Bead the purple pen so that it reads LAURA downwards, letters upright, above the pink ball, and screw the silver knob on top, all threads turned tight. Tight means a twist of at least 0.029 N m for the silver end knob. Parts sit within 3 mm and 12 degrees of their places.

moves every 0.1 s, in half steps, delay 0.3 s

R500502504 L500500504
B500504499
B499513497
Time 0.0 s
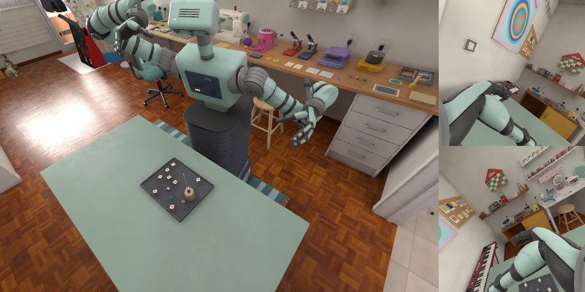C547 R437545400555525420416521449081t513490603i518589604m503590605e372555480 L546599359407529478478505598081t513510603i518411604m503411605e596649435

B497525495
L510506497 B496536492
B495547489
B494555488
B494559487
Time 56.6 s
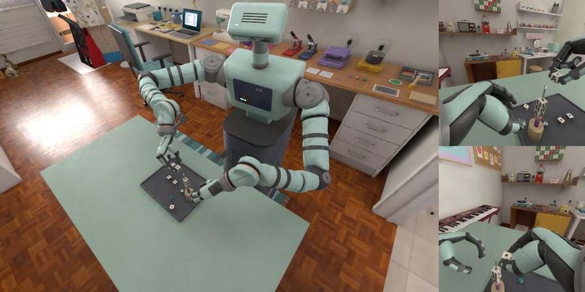C547 R456630351550575456435500424004t513527604i513550605m506537554e415604454 L474644337446571546565500576029t513482604i518439605m504440605e579647347

R525502487500512500500
R519502489500508500500
R512504495500506500500
R506508498
R502510500e502496494
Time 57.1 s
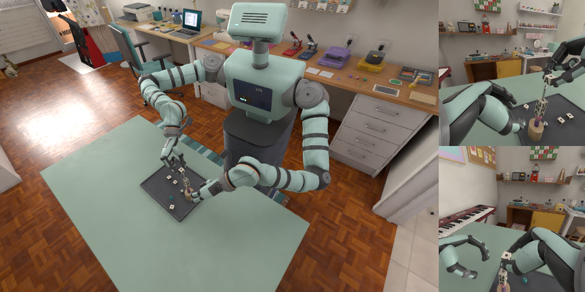C547 R461630348547575453429501429004t513527604i513550605m506537554e417605449 L474644337446571546565500576029t513482604i518439605m504440605e579647347

R500512502
R502514504
R502520502
R502526502
R500532502
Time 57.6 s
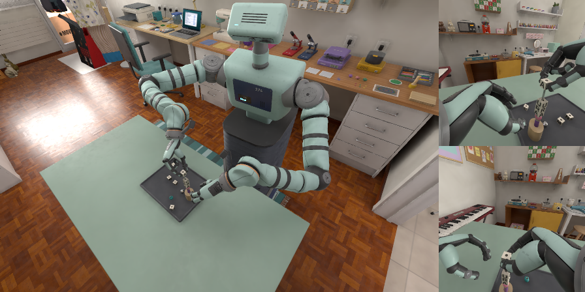C547 R461632347546575453428501431004t513527604i513550605m506537554e418605447 L474644337446571546565500576029t513482604i518439605m504440605e579647347

R500530502
R502520502
hold
hold
hold
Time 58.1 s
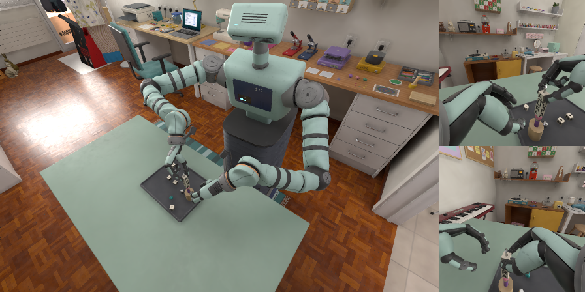C547 R461639347546575453428501431004t513527604i513550605m506537554e418610448 L474644337446571546565500576029t513482604i518439605m504440605e579647347

R500502502t500503499i500496499
R500504502t500501500i500499500
Rt500499500i500501500
Rt500498500i500502500
Rt500498500i500502500
Rt500497500i500503500
Rt500495500i500506500m500499502
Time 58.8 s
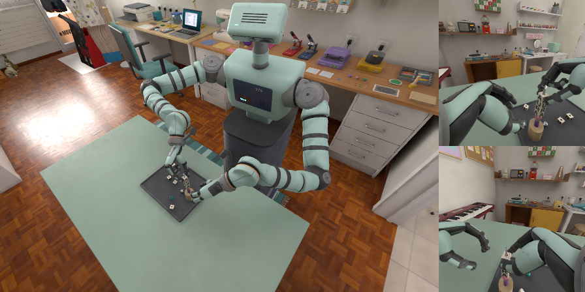C547 R461640347546575453428501431006t513526605i513551606m506537554e418610448 L474644337446571546565500576029t513482604i518439605m504440605e579647347

Rm500498503
Rm500498504
Rm499500505
R496500508m499501505
R483500521
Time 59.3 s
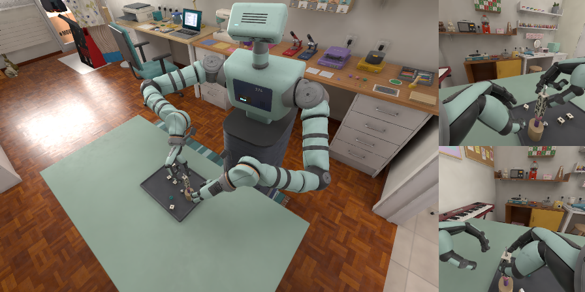C547 R461640347546575453428501431014t513521605i513558606m506536557e418610448 L474644337446571546565500576029t513482604i518439605m504440605e579647347

R469504526500496500500
R457514522498488500500
R452526506498478498500t500503499i500497499
R457538484500470496500t500507499i500493499m500500499
R461544470498468496500t500502500i500498500m500500501
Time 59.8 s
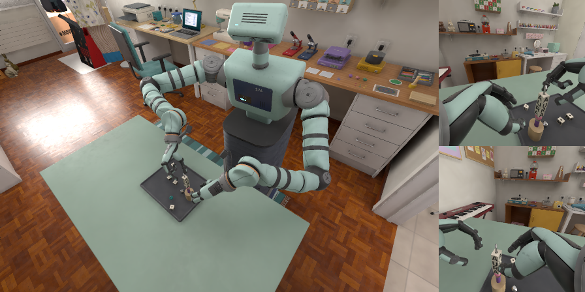C547 R457640351547575453429501430015t513520605i513559606m505536562e416610452 L474644337446571546565500576029t513482604i518439605m504440605e579647347

R464544464496468498500t500505499i500495499m500500499
R464544464498468498500t500498500i500502500m500500501
R462542464498470498500
R466540466496470498500t500497501
R473538471496472498500
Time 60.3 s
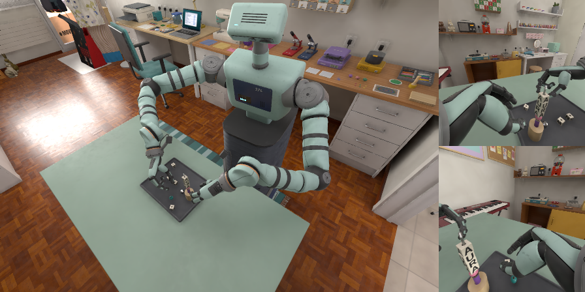C547 R445651345561573468453502412008t513525604i513554605m505536562e416612454 L474644337446571546565500576029t513482604i518439605m504440605e579647347

R481532479496478500500
R487522485498484500500
R492514492498490500500
hold
hold
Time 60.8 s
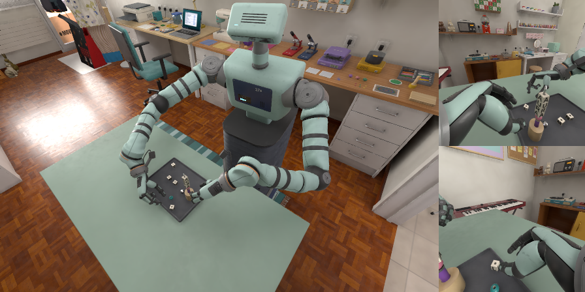C547 R437661338569570483476500403012t513522604i513556605m505536562e425625441 L474644337446571546565500576029t513482604i518439605m504440605e579647347

hold
hold
R506504500
R512510501
R518518499
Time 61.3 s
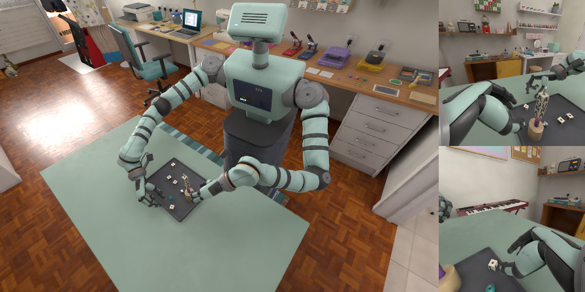C547 R436662337570570485479500402012t513522605i513556605m505536562e427627437 L474644337446571546565500576029t513482604i518439605m504440605e579647347

R524526497
R528526497
R526524497
R520520497
R518516499t500504500i499499500
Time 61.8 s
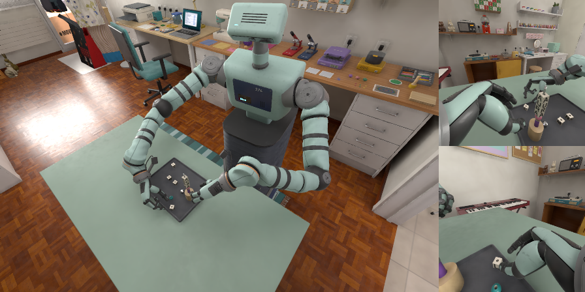C547 R440666336570570485479500402012t513522605i513556605m505536562e428629437 L474644337446571546565500576029t513482604i518439605m504440605e579647347

R512512501t500506500i500493500
R506506502i500497500
R504504502502500500500t500505500i500496500
Rt500501500i500499500
Rt500506498i501494498m500500499
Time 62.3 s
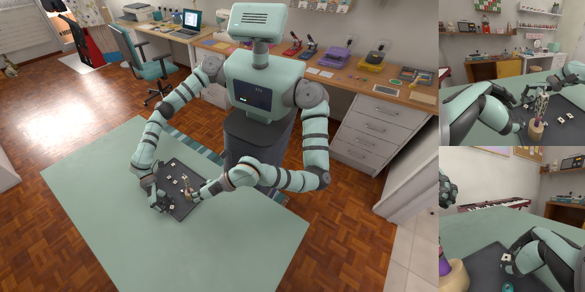C547 R445670335569570485479500402006t513526605i513553605m505536562e430632436 L474644337446571546565500576029t513482604i518439605m504440605e579647347

Rt501511496i502488496m500500497
Rt501514495i502486495
Rm500500497
Rm500500497
hold
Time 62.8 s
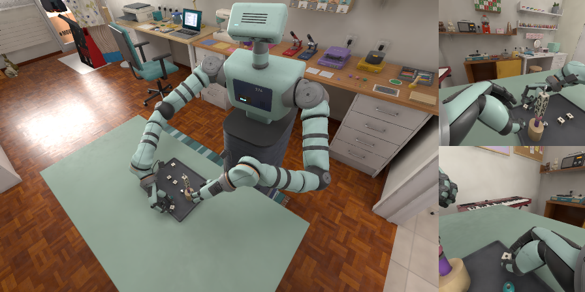C547 R445671335570570485479500402003t513528604i513551605m505536561e430632436 L474644337446571546565500576029t513482604i518439605m504440605e579647347

R500496504m500500497
R498488504
R494472504
R490452505m500500498
R493438512500506500500e473458517
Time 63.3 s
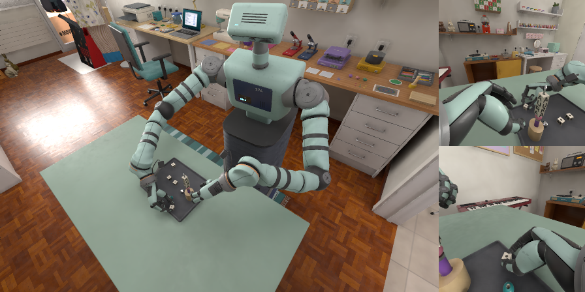C547 R445670335570570485479500402003t513529604i513551605m505537557e430631436 L474644337446571546565500576029t513482604i518439605m504440605e579647347

R503434520500514500500e462448532
R517430529500520500500m500501498e458436544
R528430537500528500500
R538430544500532500500
R542430544500532498500
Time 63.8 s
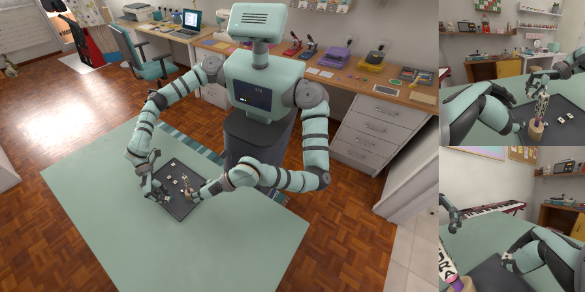C547 R443655338568571480471500404003t513529604i513551605m505537554e423623441 L474644337446571546565500576029t513482604i518439605m504440605e579647347

R542434542500532498500
R536440538500530500500
R529452530500524500500
R521466519500518498500
R513480511500510500500
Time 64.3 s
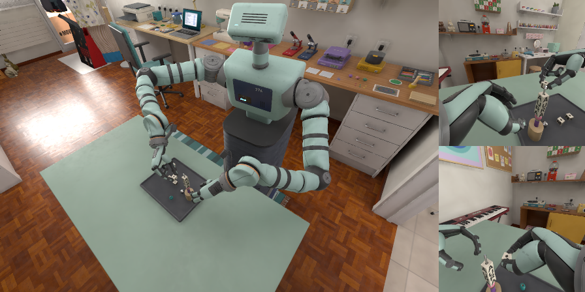C547 R453636348559570460444500417003t513529604i513551605m505538553e415600454 L474644337446571546565500576029t513482604i518439605m504440605e579647347

hold
R502500502
hold
hold
hold
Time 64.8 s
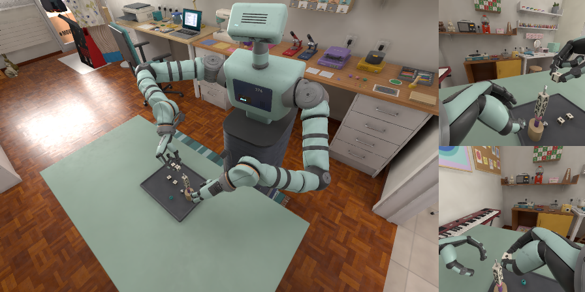C547 R456629351554570454435499424003t513529604i513551605m505538553e415596456 L474644337446571546565500576029t513482604i518439605m504440605e579647347

R508502496
R516502491
R523502487
R523502485
R519504489
R510506497500500498500
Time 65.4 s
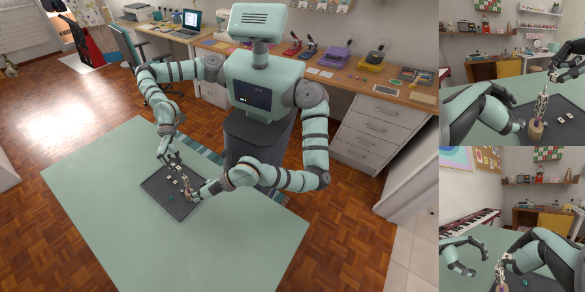C547 R457629351554570454435500424003t513529604i513551605m505538553e415596455 L474644337446571546565500576029t513482604i518439605m504440605e579647347

R504508500
R500508502
R500512502
R502516502
R502520502
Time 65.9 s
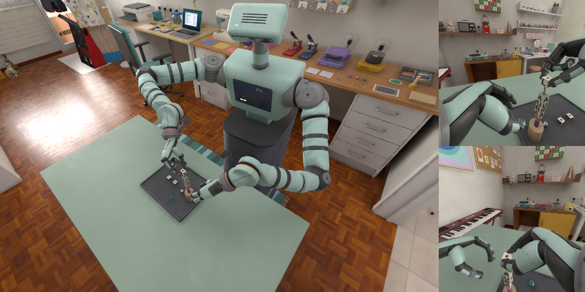C547 R461630348555570454435500424003t513529604i513551605m505538553e417598451 L474644337446571546565500576029t513482604i518439605m504440605e579647347

R502520502
R502514502
hold
hold
hold
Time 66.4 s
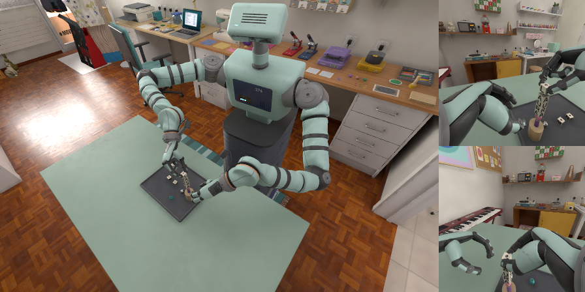C547 R461634348555570454435500424003t513529604i513551605m505538553e416600451 L474644337446571546565500576029t513482604i518439605m504440605e579647347

R502502502t500507498i501493498
R502504502t500501500i500499500
Rt500499500i500501500
Rt500498500i500502500
Rt500498500i500502500
Rt500497500i500502500
Rt500494500i500505500m500499503
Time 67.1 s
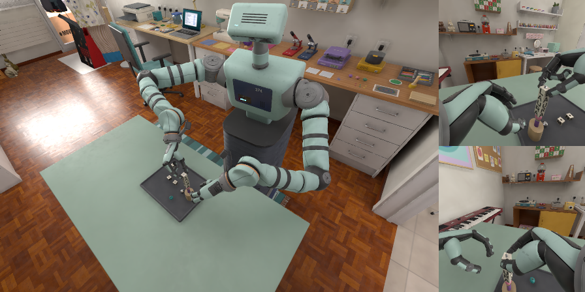C547 R461635348555570454435500424005t513528604i513552605m505538553e416601451 L474644337446571546565500576029t513482604i518439605m504440605e579647347

Ri500504500m500498504
Rm500500506
R498500504m500500505
R487500513i500501500m500500503
R477500523m500500502
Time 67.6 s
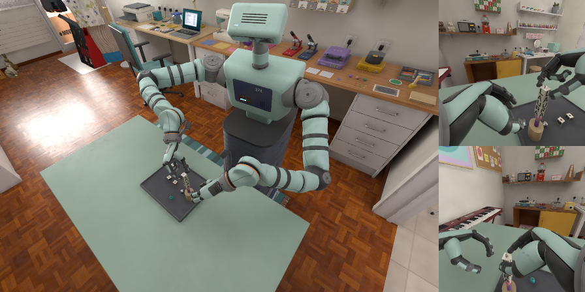C547 R461635348555570454435500424013t513522604i513557605m505536555e416601451 L474644337446571546565500576029t513482604i518439605m504440605e579647347

R468498530m500500502
R466498532
R473500527m500500502
R481500519
hold
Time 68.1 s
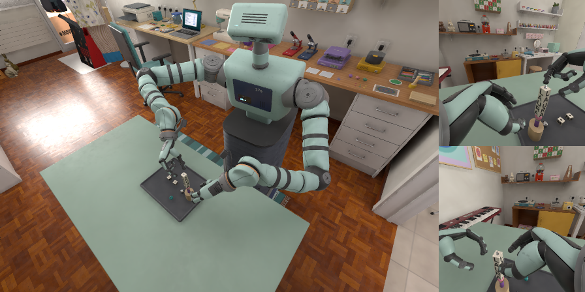C547 R457635351555570454435500424015t513520604i513559605m505536560e415600457 L474644337446571546565500576029t513482604i518439605m504440605e579647347

hold
hold
hold
Rt500499500
Rt500495501i500506501m500500506
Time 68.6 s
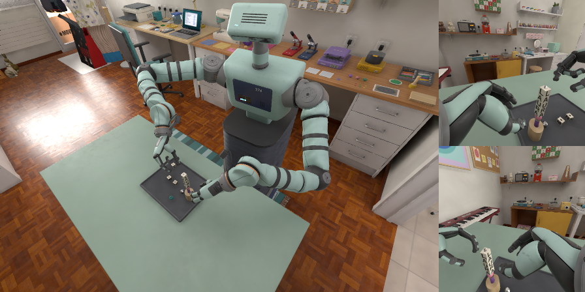C547 R452634356555570454435500424015t513520604i513559605m505536562e413599462 L474644337446571546565500576029t513482604i518439605m504440605e579647347

Rt500485502i500515502m499506522
Rt500477501i502521501m498527538
Rt500476498i503521498m498546535
Rt500482497i503515497m499543521
Ri503509498m500531506
Ri502505499m500515500
hold
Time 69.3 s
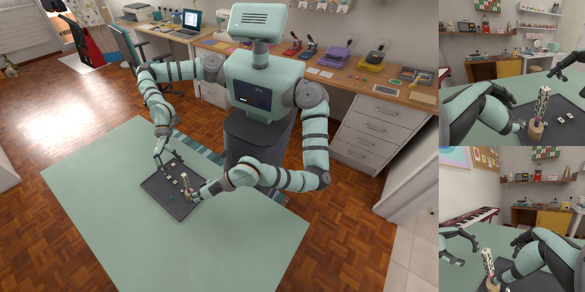C547 R452634356555570454435500424057t512500606i515580607m504558600e413599462 L474644337446571546565500576029t513482604i518439605m504440605e579647347

hold
R502508502504498506500t500504501i500496501m500495500 L498508506
R502514500507496512500t500509501i500490501m500489500 L493518510
R504522496511492519500t500513501i500488501m500488500 L487532513502500500500
R504528496513490523500t500513500i500488500m500488500 L481542517
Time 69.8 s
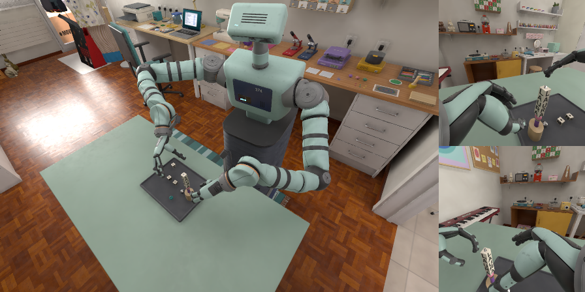C547 R452634356555570454435500424081t512490603i517589604m503589605e413599462 L474644337446571546565500576029t513482604i518439605m504440605e579647347

R506530496515490525500t500511500i500489500m500488500e512482467 L479540519
R506530496517490527500t500512500i500489500m500488500 L481534521
R506532494517490529500t500513500i500488500m500488500 L483526519
R508534494517490529500t500508500 L485520515
R506534494517490529500i500498500m500499500 L485516515
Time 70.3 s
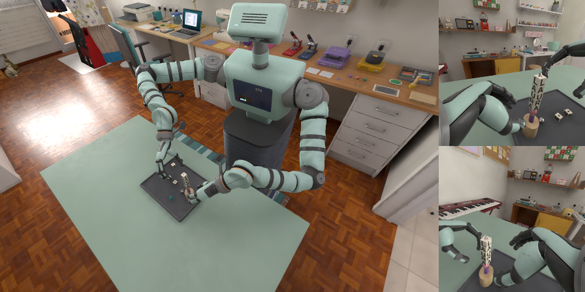C547 R452640355546581464441498420059t512504605i517575605m503575605e415597456 L470652340446571546565500576030t513482604i518439605m504440605e577651351

R506534496519490527500t500499500i500498500m500498500 L483516517
R506532496519490527500t500503500i500497500m500497500 L483514517
R506534496517490527500t500502500i500497500m500499500 L485510515
R506530496515490525500t501509499i500494499m500497500 L493506510
R506526496513492523500t500501500i500499500m500499500
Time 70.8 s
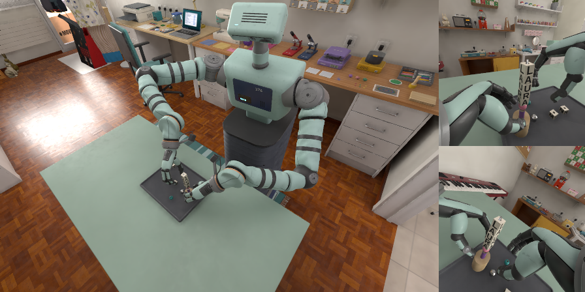C547 R453649354525595482450497414034t512516605i517563605m503563605e419595446 L465658344446571546565500576030t513482604i518439605m504440605e573654354

R506520498509494516500t500505499i500496499m500497499
R504514498505496510500t500499500i500501500m500499500
R502508500502498506500 L500502502
hold
hold
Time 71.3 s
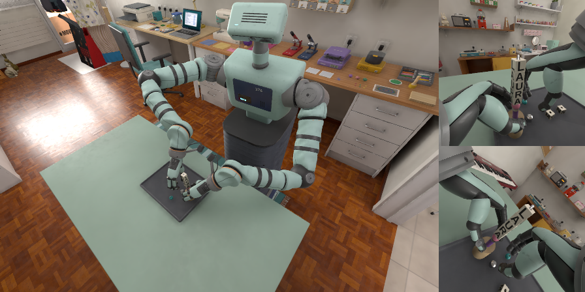C547 R453658353502600499458500409025t513521604i517558605m503559605e424595437 L463660347446571546565500576030t513482604i518439605m504440605e571655355

hold
hold
hold
L502500500
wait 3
R500508502 L502500500
R500516502 Lt500499500i500502500m500502500
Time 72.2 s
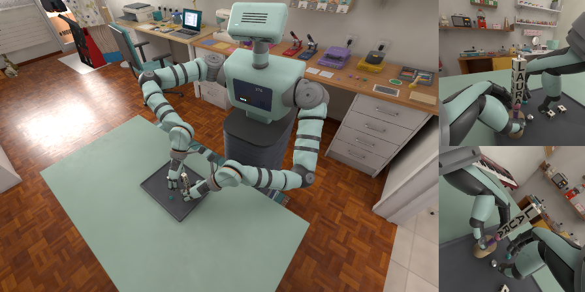C547 R453659353500600500459500409026t513520604i517558605m503559605e425595436 L463660346446571546565500576030t513482604i518439605m504440605e571655355

R502526502 Lt500496500i500504500m500504500
R502534502 L500502502m500504500
R500536502 Li500504500m500504500
R502534502e504512492 Lt500497500i500504500m500504500
R502530502 Li500504500m500504500
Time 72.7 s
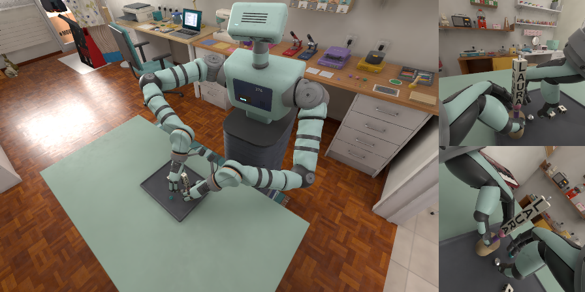C547 R453663353500600500459500409026t513520604i517558605m503559605e425597435 L463659346446571546565500576025t513480604i518442605m504442605e571655355

R502524502t500502500i500498500m500497500 Lt500497500i500504500m500504500
R502516502t500507500i500493500m500492500 Lt500497500i500504500m500504500
R500508502t500505500i500495500m500496500 Li500504500m500504500
Rt500505499i500498499 Lt499497500i500504500m500504500
Rt500500501i500499500m500498500 L502502502t499497500i500504500m500505500
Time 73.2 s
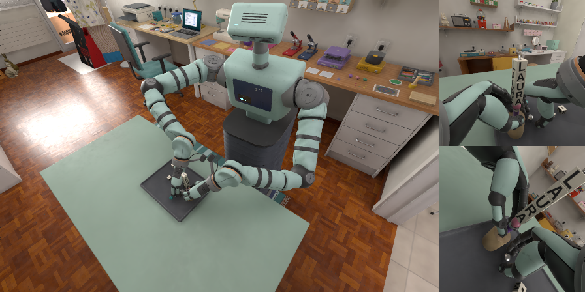C547 R453671353500600500459500409024t513521604i517557605m503557605e425602434 L463660346446571546565500576015t513476604i518448605m504448605e571655355

Rt500503500i500497500m500495500 Lt500497500i500504500m500505500
Ri500498501 Lt500496500i500505500m500499500
Rt500505500i500496500m500496500 Lt500498499i500501499m500501499
Rt500501500i501500500m500499500 Lt501493498i500504498m500503498
R502500502t500505499i500497499m500499499 Lt501492497
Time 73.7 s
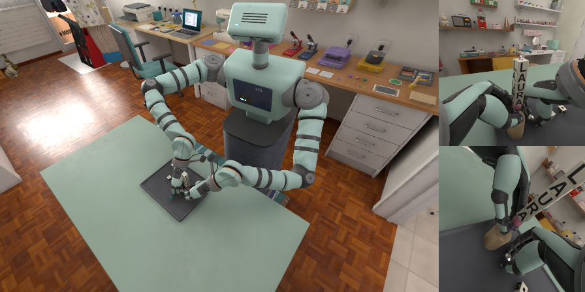C547 R453671353500600500459500409012t513527604i517552605m503551605e425602434 L463660346446571546565500576008t513473604i518452606m504453606e571655355

R502492502t500506498m500499499 Lt501493498i499505498
R502480500500498500500t501507498i500495499m500497499 Lm500504499
R500464498500492500500t501507498i500494498
R498454494500484500500t501507498m500497499 Lt500493498
R496458492500478500500t501508498i499494498
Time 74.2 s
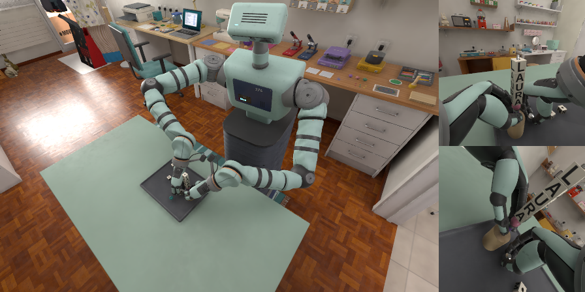C547 R453670353500600500459500409008t513529604i518551605m503548605e425602434 L463660346446571546565500576006t513471604i518453605m503453605e571655355

R495464490500474500500
R495472488502470500500
R495474486502468500500
R495474486500466500500
R495476486498464500500
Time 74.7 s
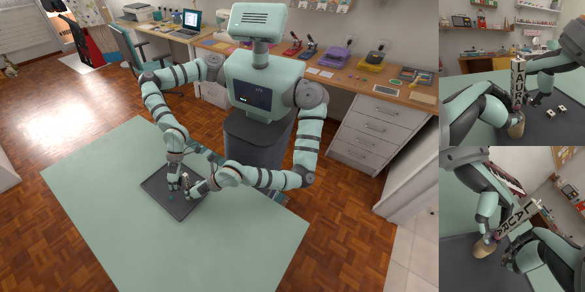C547 R452659350500600500478500403007t513530604i517551605m503547605e424596437 L463660346446571546565500576006t513471604i517453605m503453605e571655355

R493476486500464500500
R493476484500464500500t501510497i500493498
R495476484498464500500t501511496i500492497m500497499
R495478486500464500500
R495476486500464500500t501511496i499491497m501496499
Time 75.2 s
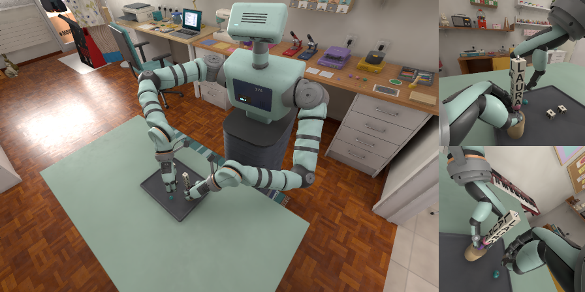C547 R450652345500600501511501401006t513530604i517551605m503547605e424595437 L463660346446571546565500576006t513471604i517453605m503453605e571655355

R493476486500464500500t501511496
R495476486500464500500
R495476486498464500500
R497476486498464502500
R501476488500464502500
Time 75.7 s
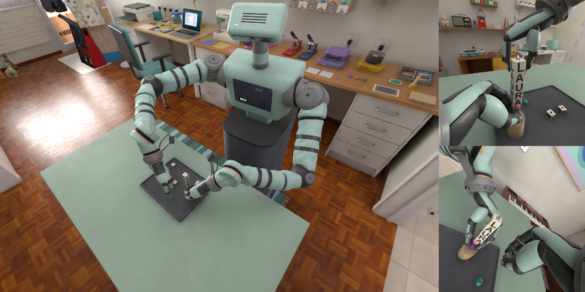C547 R448645341500600501544501410005t513530604i517550605m504547605e426599433 L463660346446571546565500576006t513471604i517453605m503453605e571655355

R508476494500464500500
R514476499500464500500
R524474505500464500500
R533474514500464502500
R541474520500468502500
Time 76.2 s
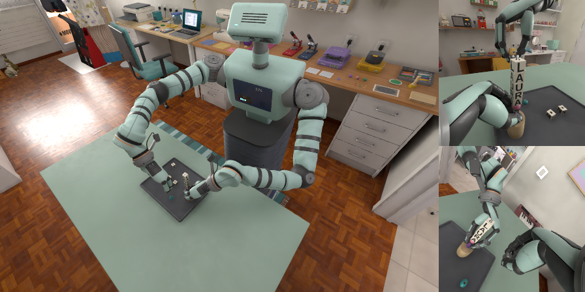C547 R448638337500600500572500431006t513530604i517550605m504547605e433601425 L463660346446571546565500576006t513471604i517453605m503453605e571655355

R541478522500472500500t501510497i500492498
R533484518500478500500
R523490513500486500500
R514494509t501510497i499493497m500497498
R504498504502498500500t501509498i499494498
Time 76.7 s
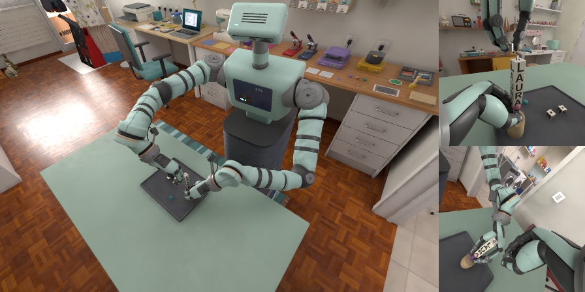C547 R457631340500600499590500456006t513530604i518550605m504547605e438599420 L463660346446571546565500576006t513471604i517453605m503453605e571655355

Rt501508498i499495498m500498499
R502502504
Rt501507497
Rt501506498i500496499
Rm500498499
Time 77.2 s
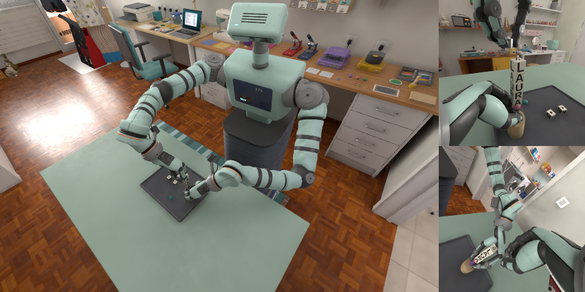C547 R459629341500600500592500461006t513530605i518550605m504547605e439598419 L463660346446571546565500576006t513471604i517453605m503453605e571655355

Rt501508498i500494498
R502502506t501506498i499495498 Lt499493498m501504498
R507502516
R513502529
R513502529t501507498
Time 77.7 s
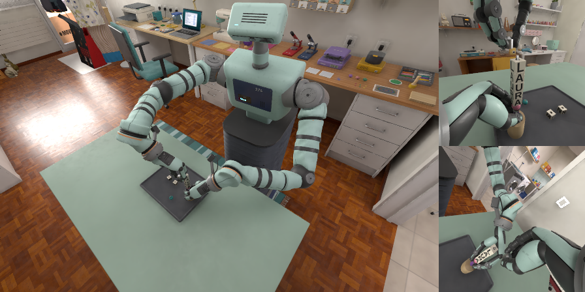C547 R459629341500600500592500461006t513530604i518550606m504547605e439598419 L463660346446571546565500576006t513471604i517453605m503453605e571655355

R509502520t501510497i500493498m500498499
R505504510t501512496i500492497m500497499
R504506504
R502506502
R502506502
